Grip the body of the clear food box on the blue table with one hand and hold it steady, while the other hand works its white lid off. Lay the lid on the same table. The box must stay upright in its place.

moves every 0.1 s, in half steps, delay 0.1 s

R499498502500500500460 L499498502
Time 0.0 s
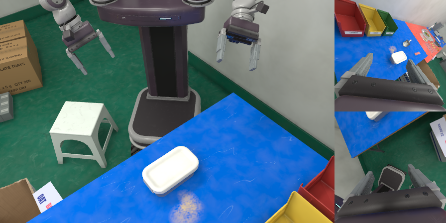C547 R440649439538591482413529461094e427547497 L546639416479551416407464502094e544547491

R506502495499506497460 L495504497499504497500
R517506482499516494460 L490516486501510496500
R533516462499532487481 L479536471500522490500
R551526440497548479500 L468554454499536484500
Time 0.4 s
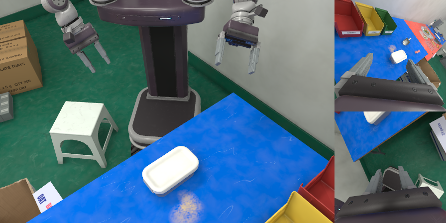C547 R442650436539590479411532468035e427547496 L544641414476551418406467507094e545549489

R562536424499560470500 L459570443498546482500
R568540415498566464500 L454578440495550479500
R568544415498566460500 L452584443492552480500
R564548418499564456500 L451586447491552482500
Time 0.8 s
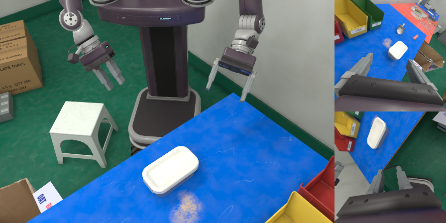C547 R456658420545580460415552508036e431556487 L535658401456554428411481540094e549561473

R560552420498562453500 L451586452488552482500
R556556422501560450500 L448588455486552485500
R549554432500550454500 L454582464486544488500
R541552443498538460500 L460572473488534492500
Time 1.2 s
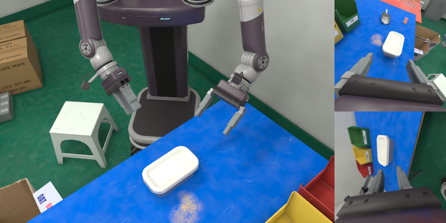C547 R469671402548565441448575541036e437574477 L525677390437555445431494572094e550582457

R527540460497524476500 L471550482491520496500
R516526477 L481534489
R507512490498504496500 L489516495
hold
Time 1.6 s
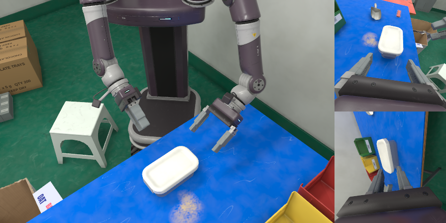C547 R475679394548558434466582546036e442587472 L519688386432554451441500581094e549597451

hold
R499498502
hold
L499498502
hold
R498496503 L498496503
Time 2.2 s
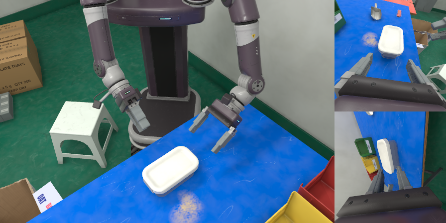C547 R475679394548557434466582546036e442589471 L519688386432554450441500581094e549598451

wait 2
R499498502
hold
R500500500 L497500501
R506506492498500499500 L492514497500502500500
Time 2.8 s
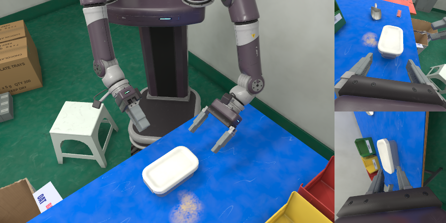C547 R475679394548557434466582546036e442588471 L519688386432554450441500580094e548598451

R511514483497500498500 L487532491
R517522475495500497500 L477548484499500502500
R519524469493502495500 L470552477498500503500
R519526469492502497500 L460548473496500502500
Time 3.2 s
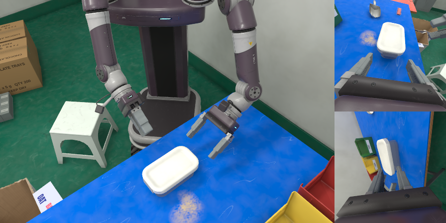C547 R478682390549555433468583545036e443594469 L516694384431554451442499581094e547605449

R519526469492500497500 L456542472496500502500
R518524474495500497500 L454530471
R515518479497502498500 L460518473498498503500
R510512485 L469508481
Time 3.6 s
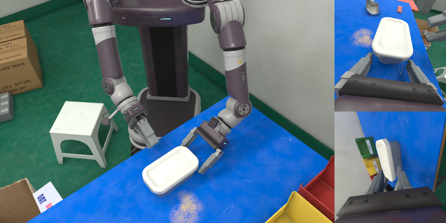C547 R482688383550551430470586541036e446604466 L508704377430552451442500582094e541618447

R506506492 L482502490497500501500
R502500497498500499500
R499500502
hold
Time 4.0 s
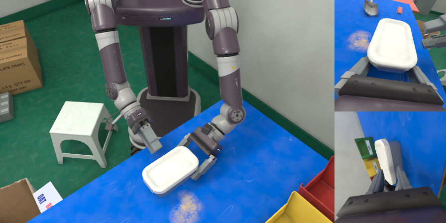C547 R484690381550550430470586541036e447608465 L504705374430550450442500582094e539622446

L499498502
R500498500 L499498502500500500460
R506504492 L499498502500500500460
R511510483 L499496502500500500460
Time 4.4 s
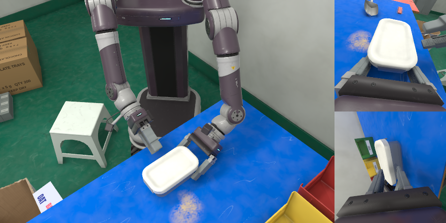C547 R484691380550550429471586541036e447608465 L504705374430550450442500581079e539622446

R515514479 L499498502500500500490
R516514480 L499498502500500500490
R511510483 L499498502500500500490
R507504490
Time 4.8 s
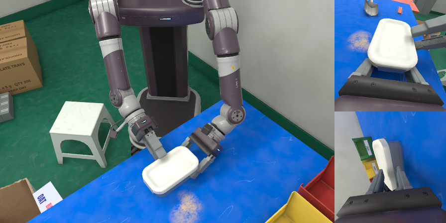C547 R488694376550550430471586541036e449614464 L504705374430550450442500581077e539622446

hold
R499500502
hold
hold
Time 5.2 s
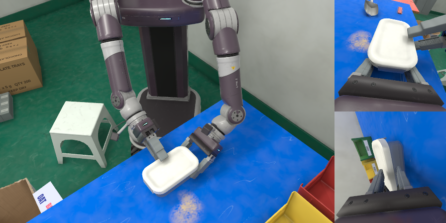C547 R488695374550550429471586541036e449616463 L504705374430550450442500581077e539622446

hold
hold
R499496502500500500464
hold
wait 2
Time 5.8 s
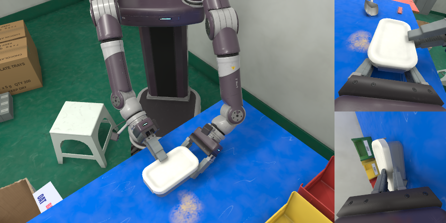C547 R488695374550550429470586541019e449616463 L504705374430550450442500581077e539622446

hold
R498492503
R498490503
R499486502
R501492503498500499500
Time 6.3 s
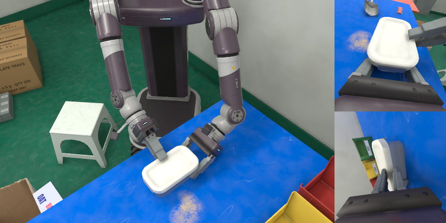C547 R488694374550550429470586541019e449615463 L504705374429550450442500582077e539622446

R502496501495500497500
R500496500490500493500
R499496502488500492500
R498496503490500493500
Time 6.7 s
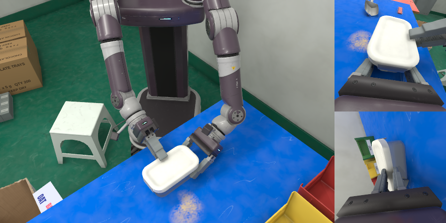C547 R488693374551546427473589537019e449617464 L504705374430550450442500581077e539622446

R497494505493500495500
R494492508
R493484510500500500500
R492478512503500502500
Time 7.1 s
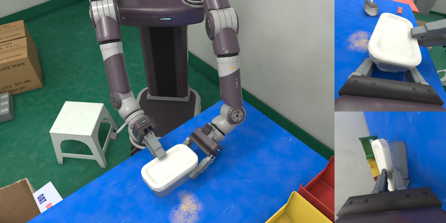C547 R488692375552542426475591533019e448618465 L504705374429550450442500582077e539622446

R494468508507500505500
R497464505508500506500
R499476504
hold
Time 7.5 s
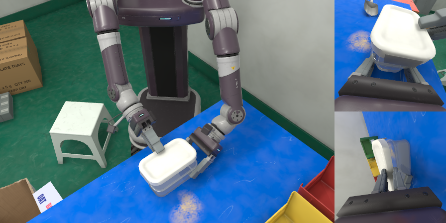C547 R487686376551546427473589537019e448609465 L504705374430550450442500582077e539622446

hold
hold
R498496506 L499496502500498500517
R498494513
R500492524502500501500
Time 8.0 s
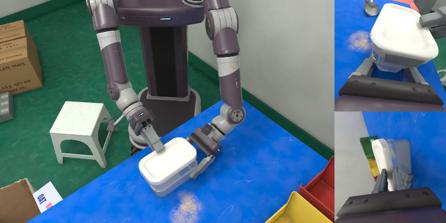C547 R487686377551547428473588538019e448608465 L504705374430550450442500581085e539622446

R503490531 L502496504
R508488542502496501500 L520494516
R515488552503494502500 L542490527501500498500
R528488562505492503500 L571484531503502495500
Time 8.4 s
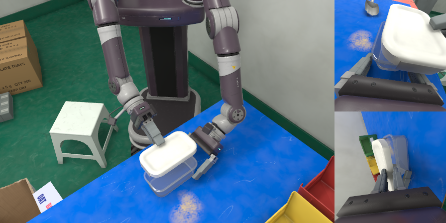C547 R487684383551548428472588538019e449603468 L505705375430550449441500581094e540621447

R537488569505492503500 L592478529503502495500
R551492571507492505500 L601474518503500495500
R562496572507490505500 L603470509505500493500
R570504567507490505500 L602464499505500493500
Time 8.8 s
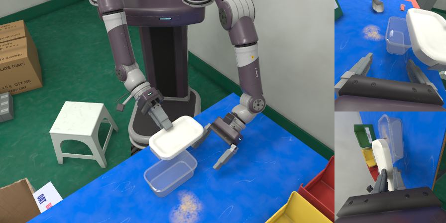C547 R495682397553552433467585540019e453595473 L523701380431553451442500581094e551615449

R575514561507490505500 L601460494505500493500
R579526547507490505500 L598456492503500495500
R579538537507490505500 L598454492503500495500
R570550521505492503500 L595452492503500495500
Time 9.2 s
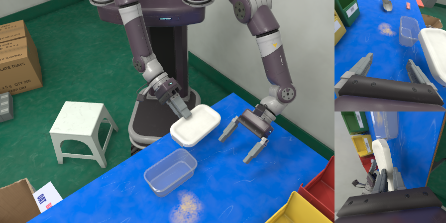C547 R511686409555557439461582542019e463594478 L545693380434557452441500581094e562612452

R558558508503494502500 L594450494503500495500
R537556499502496501500 L584452497
R523548494 L573454499
R511534495 L552466502
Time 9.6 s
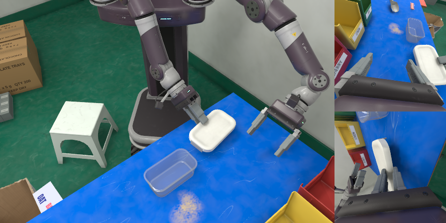C547 R524698411556560444457580542019e470606477 L565684378435560454441500581094e571613455

R502520497 L531478504
R498506499 L512488503
hold
R499498502
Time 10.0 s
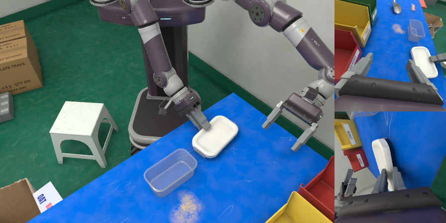C547 R526703410557560444457580542019e471611477 L574679378435560454441500581094e574618457

R499498502503500499500
hold
hold
R499500502500500500500
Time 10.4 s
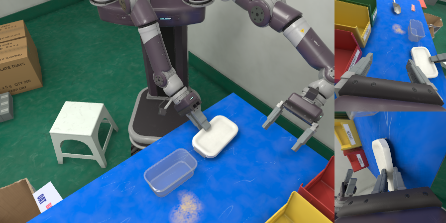C547 R526703410557560444457580542019e471611477 L574679378435560453441500581094e574618457

hold
L495496504
hold
hold
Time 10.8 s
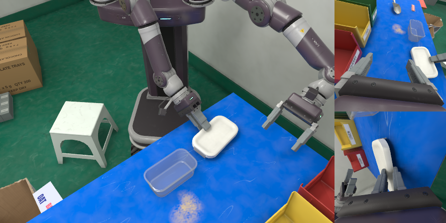C547 R526703410557560444457580542019e471612477 L574679378435560453441500581094e574618457

hold
R498498503502500501516
hold
hold
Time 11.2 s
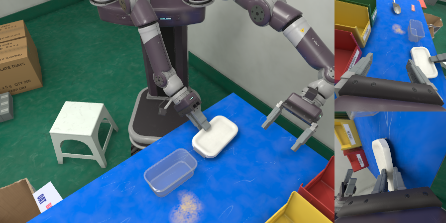C547 R525703410556561444456579542032e471611477 L574679378435560453441500581094e574617457

hold
R498496503
R494498508
R484496516
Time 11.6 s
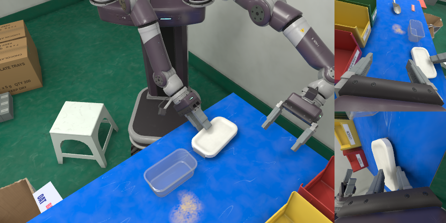C547 R525703410556561444456579543035e471611477 L574679378435560453441500581094e574617457

R475490526
R465476534
R456460543
R455446544
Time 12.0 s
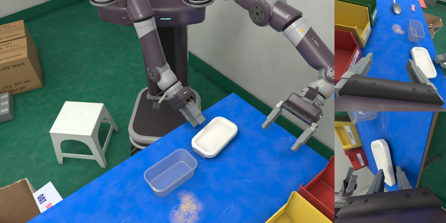C547 R519700416556561444456579543035e469606478 L574679378435560453442500581094e574617457

R461438539 L498496503
R471444531
R481458521
R488476511
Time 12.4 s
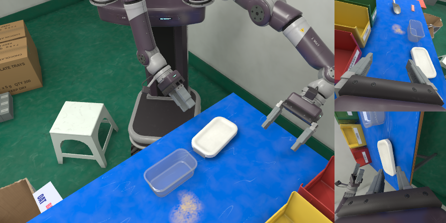C547 R512688424556561444456579542035e464592482 L573679378435560453442500581094e574617457

R495488504
hold
hold
hold
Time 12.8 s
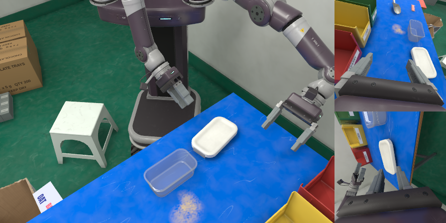C547 R511686425556561444456579543035e463589483 L573679378435560453441500581094e574617457

hold
hold
hold
hold
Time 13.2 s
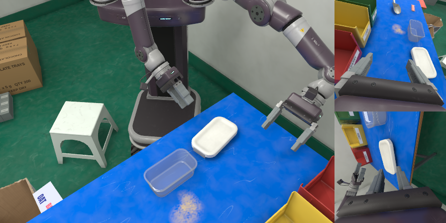C547 R511686425557561444456579543035e463589483 L573679378435560453441500581094e574617457

hold
hold
hold
hold
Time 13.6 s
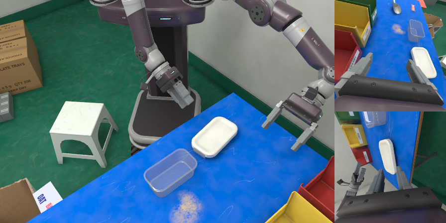C547 R511686425557561444456579543035e463589483 L573679378435560453441500581094e574617457

done
